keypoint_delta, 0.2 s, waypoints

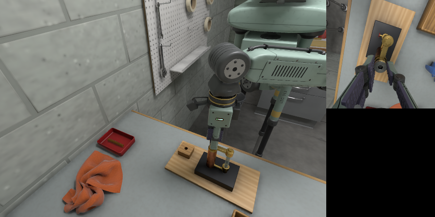R 127 392 340, 0 100 0, -26 0 -96, 23. Base. Camera 559, -4 61 79, 100 7 0

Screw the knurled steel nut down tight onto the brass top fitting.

R500500500500500496501500506 B500500500
